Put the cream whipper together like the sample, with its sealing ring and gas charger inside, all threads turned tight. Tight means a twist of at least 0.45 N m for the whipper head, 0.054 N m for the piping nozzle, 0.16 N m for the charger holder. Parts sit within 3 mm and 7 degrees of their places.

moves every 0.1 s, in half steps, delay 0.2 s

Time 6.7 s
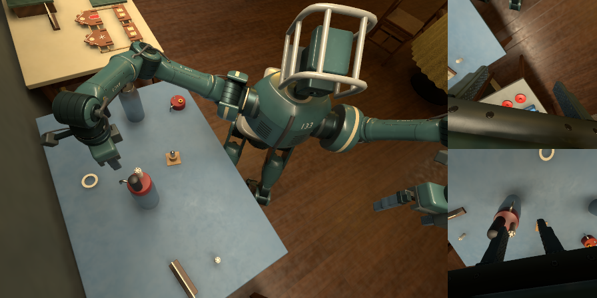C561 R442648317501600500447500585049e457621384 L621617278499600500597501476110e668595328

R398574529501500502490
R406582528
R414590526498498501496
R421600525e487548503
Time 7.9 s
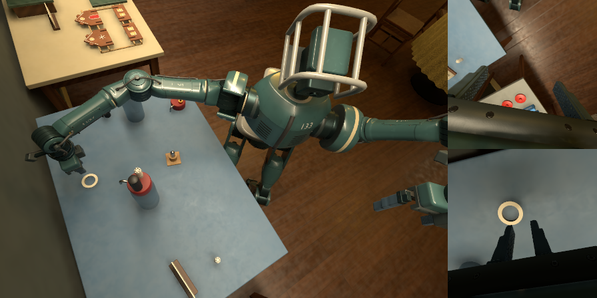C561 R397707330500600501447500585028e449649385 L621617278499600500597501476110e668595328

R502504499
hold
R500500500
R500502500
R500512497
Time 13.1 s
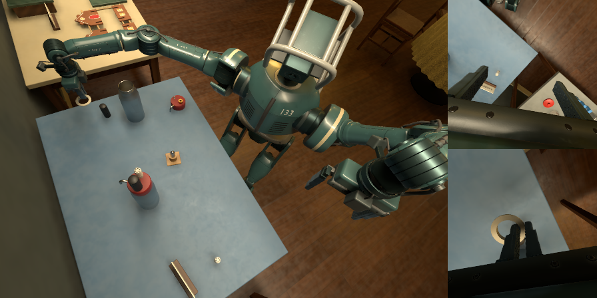C561 R382697406500600500477500597011e451647445 L579618285500600501584501446110e636595317

B483486427
B485487433
B487489440
B489490449
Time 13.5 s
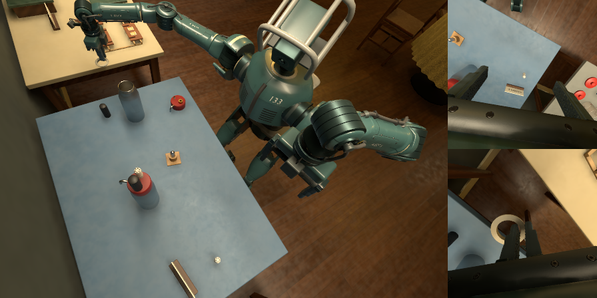C561 R388697462500600500500500600011e463647484 L550617299500600500569501428110e614595316

B490492457
B493494467
B495496478
B498498490
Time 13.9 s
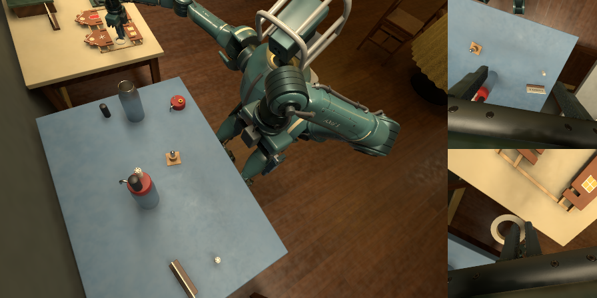C561 R402697505500600500519500598011e477647508 L531617315500600500554500416110e599595318

hold
hold
hold
hold
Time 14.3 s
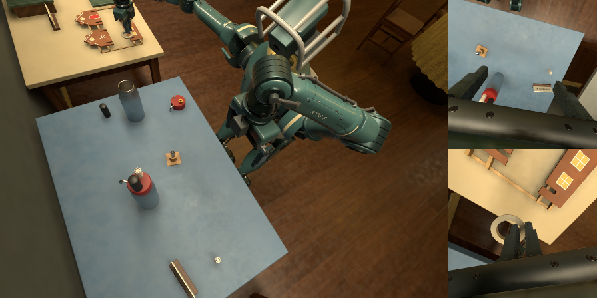C561 R406697514500600500523500597011e481647514 L527617318500600500550501414110e595595319

R502492490
R505484475
R511476448
R516472423
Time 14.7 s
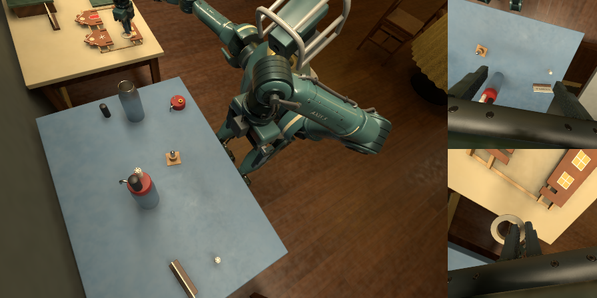C561 R406696513500600500523500597011e481646514 L527617318500600501551501414110e595595319

R521466401
R525462384
R527462377
R527460377e485474473
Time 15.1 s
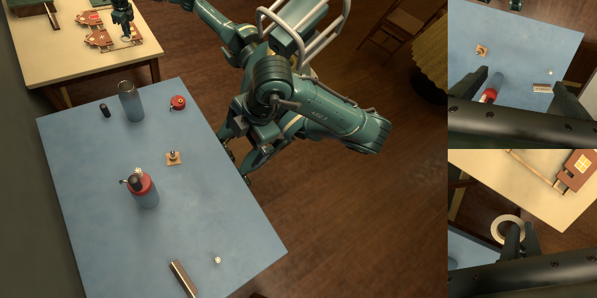C561 R410690498500600500523500597011e482645515 L527617318500600501551501414110e595595319

R527460380499498498500e484468466
R527460380
R527460380499498498500
R527458380
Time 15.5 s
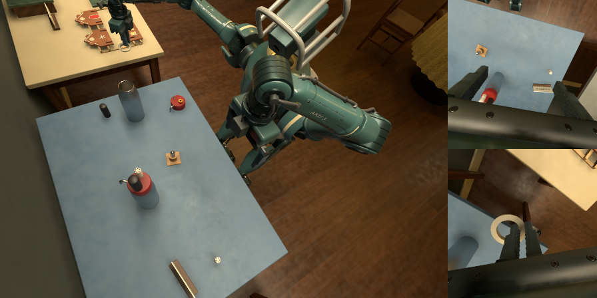C561 R416681471500600501522499597011e479640510 L527617318500600501551501414110e595595319

R527456380498498501500
R525454381498498501500e482460429
R526454383
R526456386
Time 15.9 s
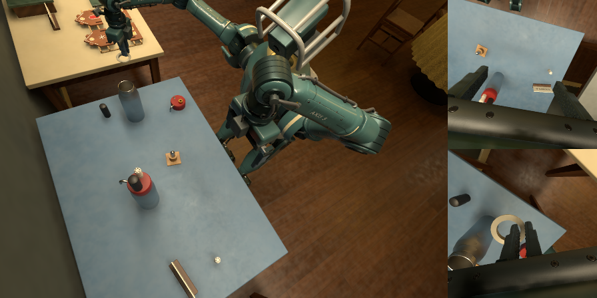C561 R422672445500600500521500598011e474633497 L527617318500600500551501414110e595595319

R522464400500498500500
R518474416
R511488446
R507500471
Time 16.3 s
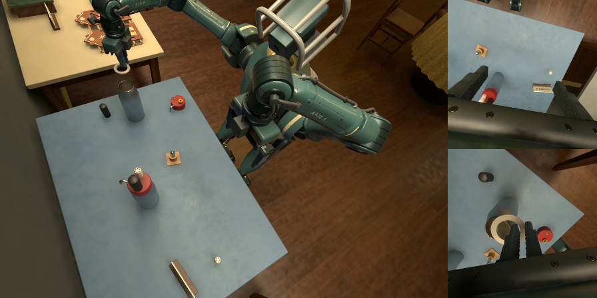C561 R428663421500600501520499598011e471625480 L527617318500600501551501414110e595595319

R502504487
R500502497
hold
hold
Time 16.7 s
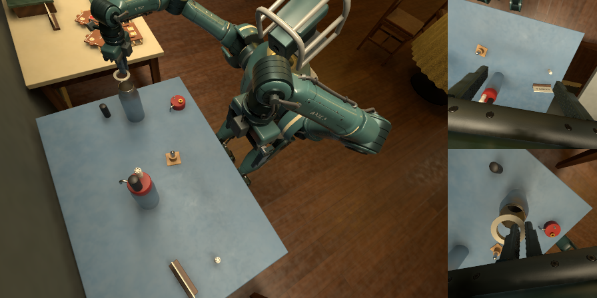C561 R430662412500600500520500598011e471624473 L527617318500600500551501414110e595595319

hold
hold
R499500498
hold
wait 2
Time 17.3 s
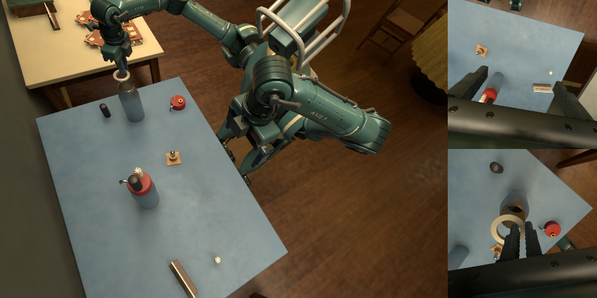C561 R430662412500600500520500598011e471624473 L527617318500600501551501414110e595595319

R501512502
R501526502
R500542503
R500552503e496514514
R500548503
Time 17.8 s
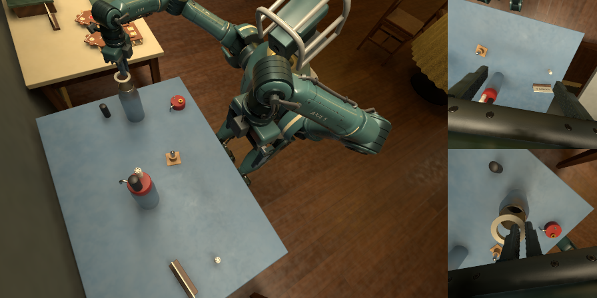C561 R430664412500600500520500598011e470626474 L527617318500600501551501414110e595595319

R500534500
R500522500
R500514500
hold
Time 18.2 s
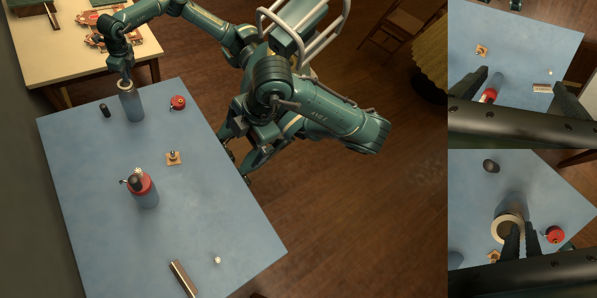C561 R430674413500600500520500598011e469629476 L527617318500600501551501414110e595595319

R500502500
hold
hold
R500500500500500500511
hold
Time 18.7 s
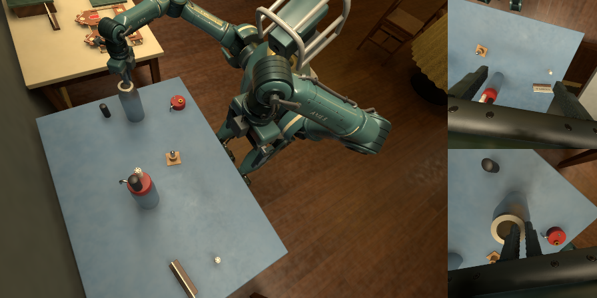C561 R430676413500600500520500598011e469629477 L527617318500600501551501414110e595595319

hold
hold
L500494500501496502500
R500498500 L497484500505490503500e489506491
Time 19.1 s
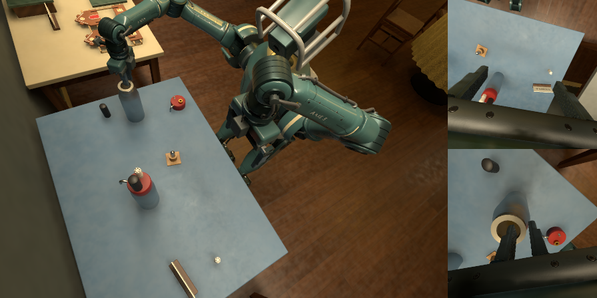C561 R430676413500600500520500598022e469629477 L527617318500600501551501414110e595595319

R500494500 L495482497512476505500e490512485
R499492498 L493490485519460507500e500512484
R502490499 L498512467523452509500
R503488500 L508542448526448509500
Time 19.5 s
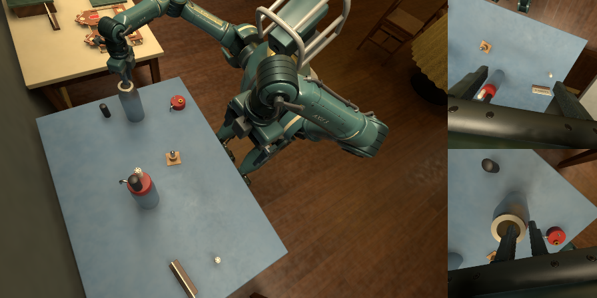C561 R430675413500600500520500598022e469629477 L526615318496600507561508421110e594597318

R503488500 L521568435528450508500
R504490499500498500500 L530586430526452506500
R510494499500496500500 L535596433522456505500
R514496501500492500500 L538602436521460503500
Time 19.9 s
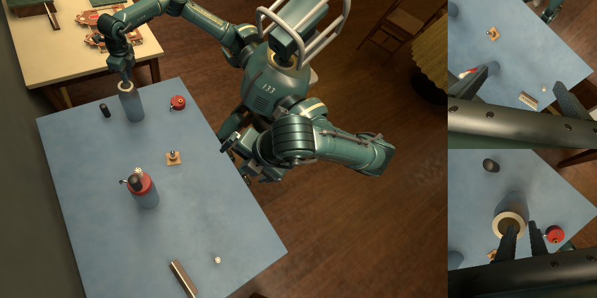C561 R430673413500600500520500598022e469628476 L529625306484596523585525453110e602604310

R515498503500488500500 L539604444521464503500
R520500502500486500500 L537608448521464503500
R523502502500484500505 L536610453523464502500
R524504503500482500500 L537614460523462502500
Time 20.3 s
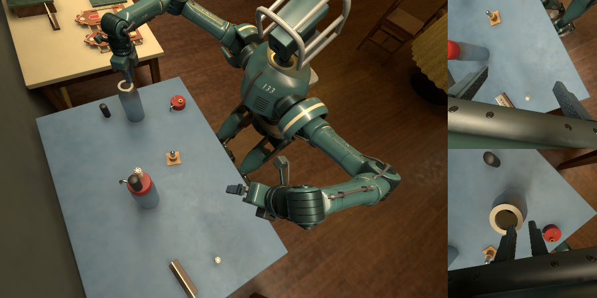C561 R433672413500600500513500599022e470628478 L537648292473591532594532486110e617620300

R527508504500480500507 L532610470524462501500
R531510505499478498500 L523602481524464501500
R529510507499478498506 L513590494524466501500
R529512507500478500500 L505578506524468501500
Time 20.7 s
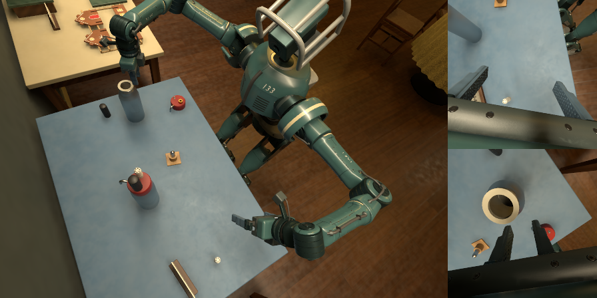C561 R439673414499600500498500600033e470628481 L545672284462584539593533519110e629642297

R529512507502478499505 L496564517525468502500
R529512507502476499500 L486554527528468502500e519570516
R528514508500476500506 L477548535528468502500e518556519
R526514506500478500500 L473546542528468502500
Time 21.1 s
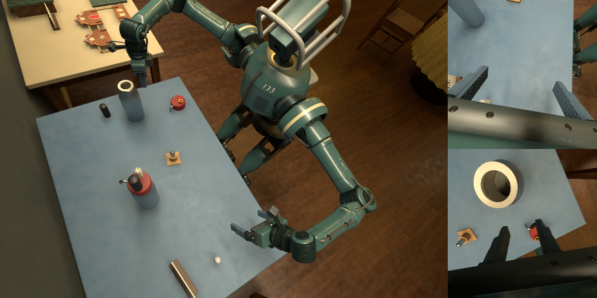C561 R445676415500600500481500598044e471630485 L545688287451575544584527547110e635663298

R526514506500478500506 L467542544529470504500
R526516509500478500500 L462540545531474505500
R526516509499478498506 L458538546531476505500
R526516509499478498500e506502516 L455534549531478505500
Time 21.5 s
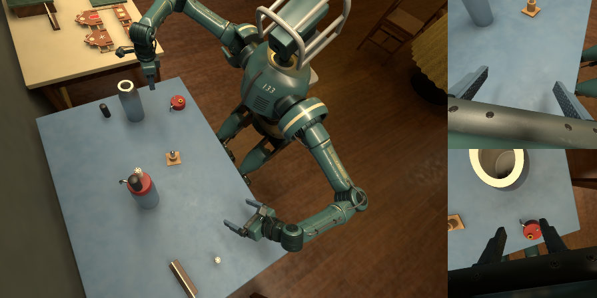C561 R451679417499600500464500593056e471631489 L538698296438563547569515570110e638675303

R525518508500478500506 L449530551531480505500e496512501
R523518509500478500500 L446526554529482507500
R525518511502478499505 L443522554528486508500
R525518511502478499500 L440518556526488509500
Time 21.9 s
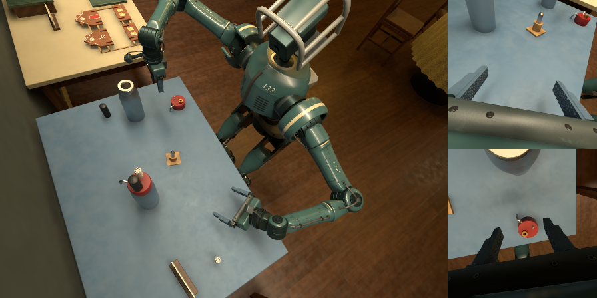C561 R457683419500600500449500586068e472633493 L528706307428549549556499583110e639680304

R523518509500478500506 L436514557525490508500
R522518510500478500500 L434510559523494509500
R522520510500478500506 L433506560522496510500
R522520510500478500500 L431502564519498510500
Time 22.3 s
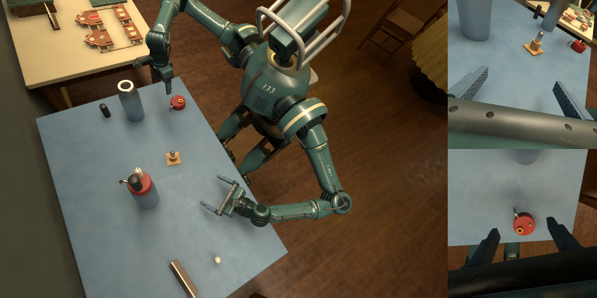C561 R462687421500600500435500576079e473635495 L514710319422535551549485586110e633687304

R522520510500478500506 L431494564513500510500
R522522510500478500500 L432486565511502509500
R520522512500478500505 L430474572509502511500
R519522510500476500500 L424458580505502512500
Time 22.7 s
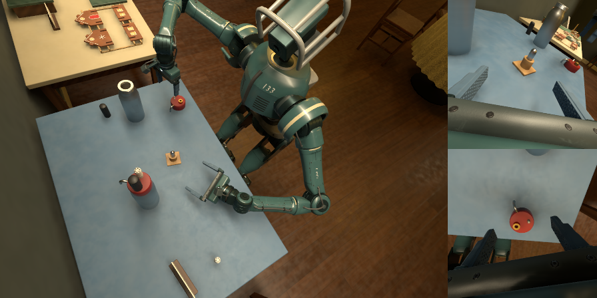C561 R467691424500600500423500564091e473637498 L499710333419522554550478584110e621701306

R519524510499476498500 L424446586502504512500
R519526510499476498500 L426440589501506510500
R518526511500478500500 L427440591498504510500
R516526510500478500500 L427442593493504511500
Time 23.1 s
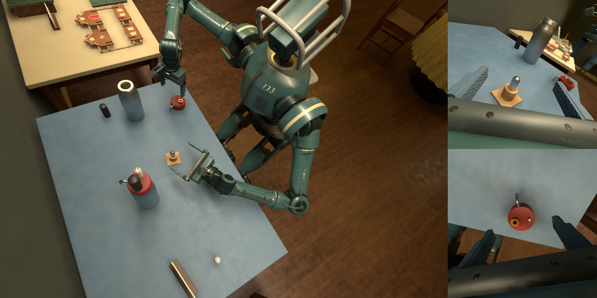C561 R471697426500600500413500549096e474640501 L483700351419513557554478581110e603707308

R512524508500480500500e503504503 L427452596489504512500
R509522508500482500500 L424466599488504513500
R507518505500486500500 L418488596486502512500e399532588
R505518503500488500500 L415512591483502511500e411542612
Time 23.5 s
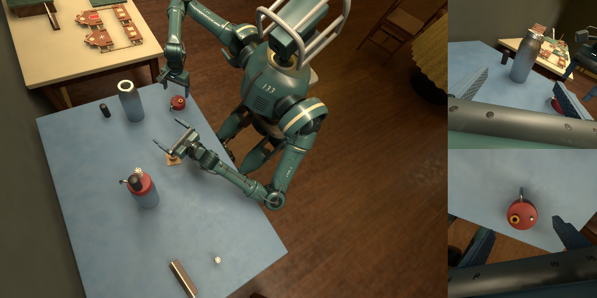C561 R474702428500600500406500535096e474642503 L467689372421509560559488580110e579708312

R503516503500492500500 L418528580487500509500
R499500498500502500500 L500502494500500500500
hold
hold
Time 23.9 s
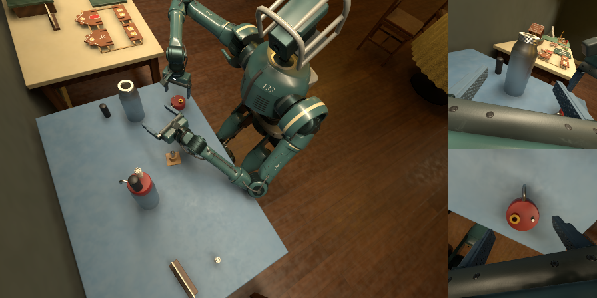C561 R475705429500600500404500528096e475644504 L457689384421509561560495580110e565713325

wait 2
L499502498
hold
Re499494498 Le504494502
R499502498e497486497 L499504498e507486502
Re497480497 Le511478501
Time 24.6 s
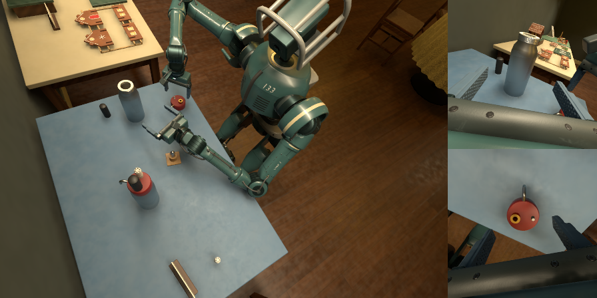C561 R475704428500600500404500529096e475643504 L457689384421509561561495579110e565713325

Re496480495 Le511476501
Re496478495 Le513472502
Re496474495 Le511470504
Re496474495 L500502500e511468504
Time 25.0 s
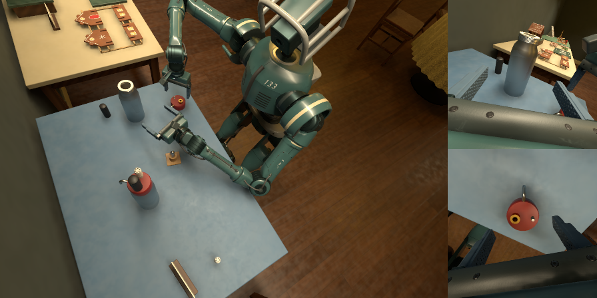C561 R475704428500600500404500529096e474640503 L457689384421509561560495579110e566709325

Re496476495 Le510470505
Re496476495 L498500501e508472506
R500500500e496480495 Le507476505
Re496484495 Le505480503
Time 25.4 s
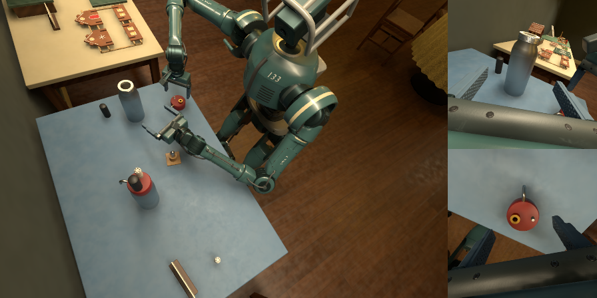C561 R475705428500600500404500529096e473634502 L457689384421509560560495580110e569702326

R500498500e497488497 L500500500e505486503
Re499492496
hold
hold
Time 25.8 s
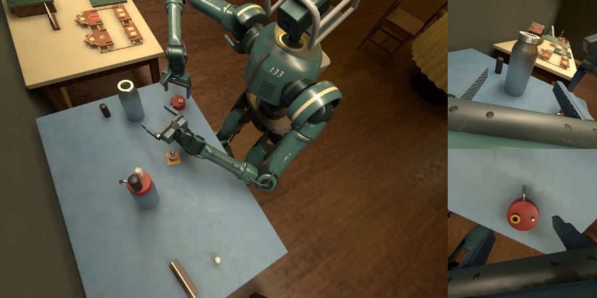C561 R475704428500600500404500529096e472630501 L457689384421509560560495580110e570697327

hold
R500494500 L495494504
R500492500 L486492512
R500498503500496500500 L471504527498502501500
R500506503500494500500 L457518542495502504500
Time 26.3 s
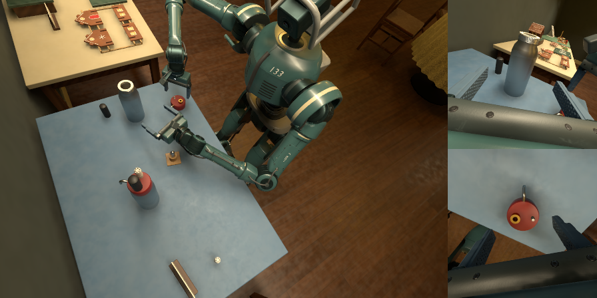C561 R475704428500600500404500529096e472630501 L457689384421509560560495580110e570697327

R501510502502494499500 L449526548495500504500
R501512502502492499500 L448526547495500504500
R501512502500492500500 L460518537
R500512500 L474506522
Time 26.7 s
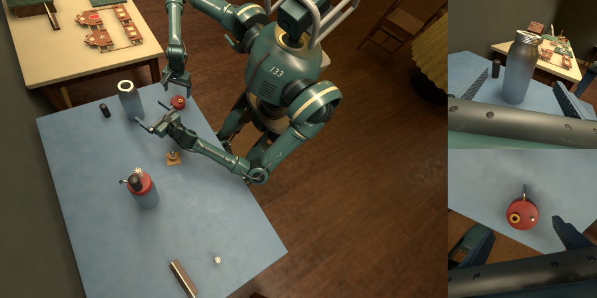C561 R475704429500600500404500527096e472630501 L449691391421509561561498579110e561697335

L487500509
hold
L500500500
hold
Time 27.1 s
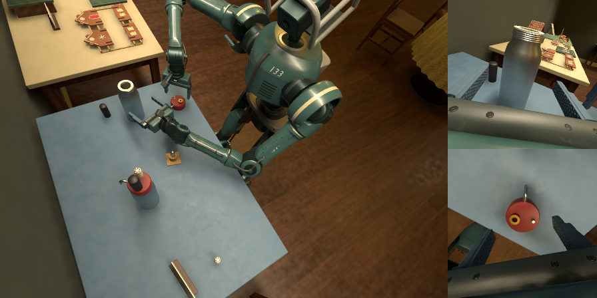C561 R475707429500600500403500523096e472631501 L441694398421509561561500579110e555696341

R501502502 L498500501
R501508502 L490504506
R498520501 L479506515500500500497
R496538501 L459508529
R498554501 L444510542500500500494
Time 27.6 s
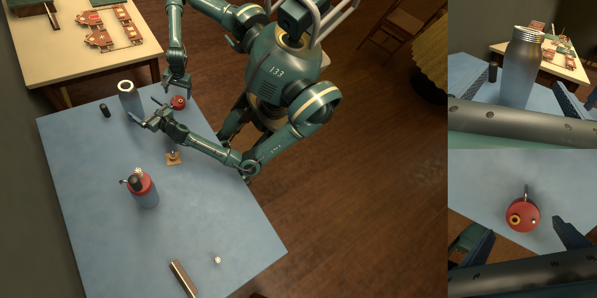C561 R476708429500600500403500523096e472631501 L440694398421509561561500579110e555696342

R501556502 L441510545
R500548500 L448508541
R500532500 L462504530
R500520500 L479502518
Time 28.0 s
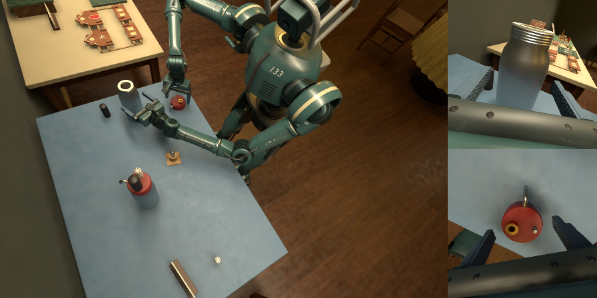C561 R475718429500600500403500523096e471635499 L430696406421509561561500579101e545692354

R500510500 L491502508500500500500
L496500501500500500497
L500500500500500500497
R500500500500500500464 L500500500500500500470
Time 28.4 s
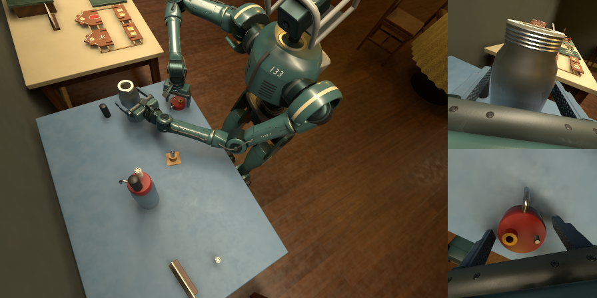C561 R475723429500600500403500523096e470638498 L424697411421509561561500579101e540688361

hold
L500500500
hold
hold
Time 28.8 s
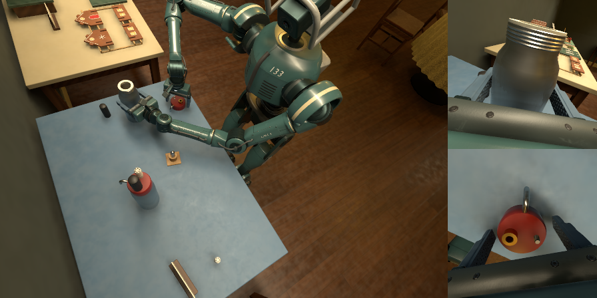C561 R475723429500600500403500523096e470638498 L424697410421509561561500579081e540688361

hold
hold
hold
hold
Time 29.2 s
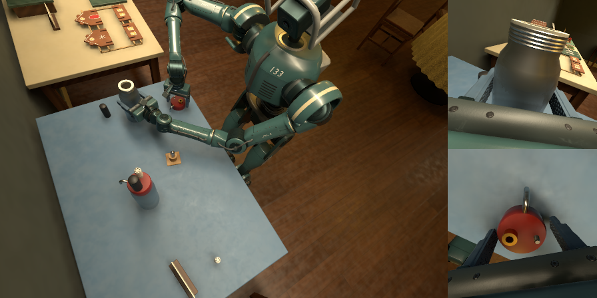C561 R475723429500600500403500523082e470638498 L424697410421509561561501579079e540688361

hold
hold
hold
R500486500
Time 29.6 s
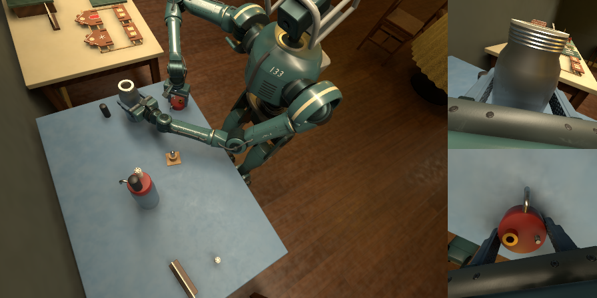C561 R475723429500600500403500523072e470638498 L424697411421509561561501579079e540688361

R500468500
R497440500500504500500
R494414500500512500500e510460518
R490392501500520500500
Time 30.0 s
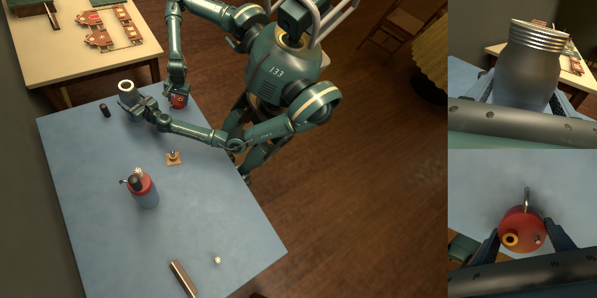C561 R475720429500600500403500523071e471637499 L424697410421509561561500579079e540688361

R480378501500524500500
R467376502500528500500
R453380498500532500500
R437388491502532499500e500460484
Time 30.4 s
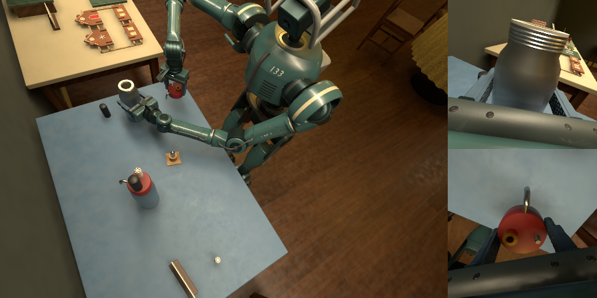C561 R473698429500600500406500535071e474628503 L424697411421509561561500579079e540688362

R423400481502530499500e493458470
R412412470501526502500e485460452
R405422460500522503500e481464437
R403434448500514503500e478468422
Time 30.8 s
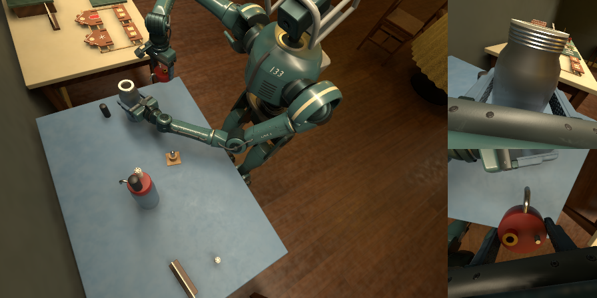C561 R460673427501600500417501556071e474620501 L424697411421509561561500579079e540688361

R405444441e478472409
R418460441e482480408
R433474446e488488418
R456492461 L501500502500500500500
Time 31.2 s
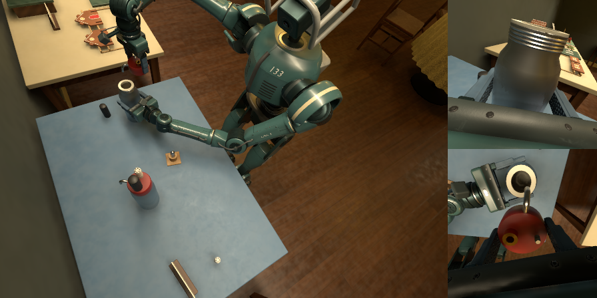C561 R439658416500600500424500565071e470613485 L424697411421509561561500579079e540688361

R476506478
R489508491
R497504500500500500500
hold
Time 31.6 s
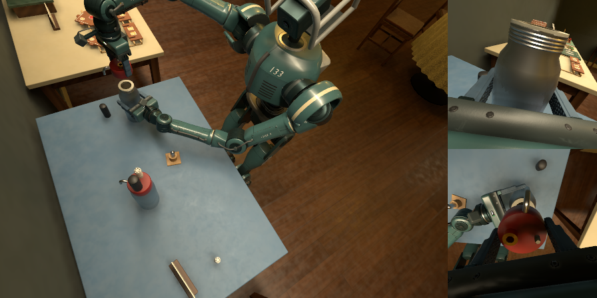C561 R429655407500600500424500565071e468611471 L424697410421509561561500579079e540688361

hold
hold
hold
R500512500
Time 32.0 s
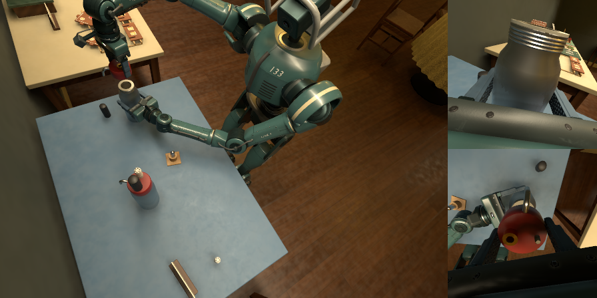C561 R429655407500600500424500565071e468612471 L424697411421509561561500579079e540688361

R500526500
R501544502
R501558502
R501562502
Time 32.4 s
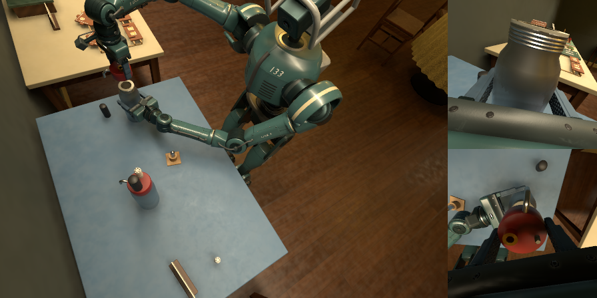C561 R429658407500600500424500565071e467613471 L424697411421509561561500579079e540688361

R501558502
R501542502
R500526500500504500500
R500512500500522500500
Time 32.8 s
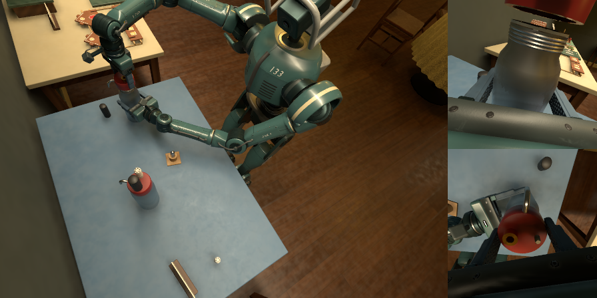C561 R429671407500600500424500565071e466618473 L424697411421509561561500579079e540688361

R500506500500544500500
R500504500500574500500e503490500
R500504500500598500500
R500504500500610500500
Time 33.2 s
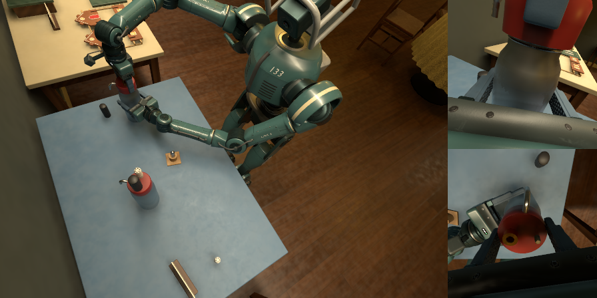C561 R429675407500600500436500577071e465620473 L424697411421509561561500579079e540688361

R500504500500612500500
R500504500500612500500e502490496
R500504500500610500500
R500504500500612500500
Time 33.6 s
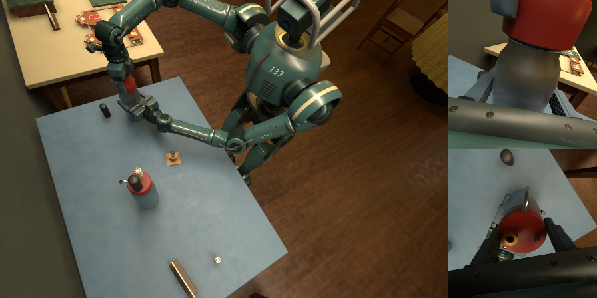C561 R429675407500600500509500600071e466618473 L424697411421509561561500579079e540688361

R499504498500612500500
R499502498500612500500e502486493
R499502498500612500500
R499502498500612500500
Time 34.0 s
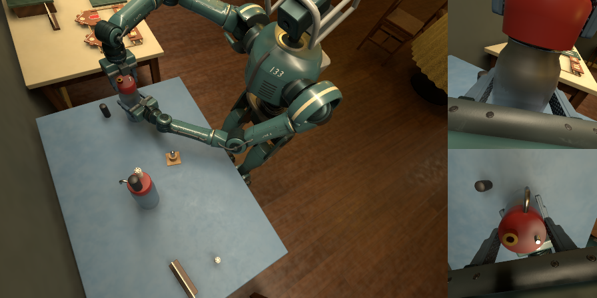C561 R429675407500600500573500569071e466616473 L424697411421509561561500579079e540688361

R499502498500612500500
R499502498500612500500e505486493
R499502498500612500500
R499502498500612500500
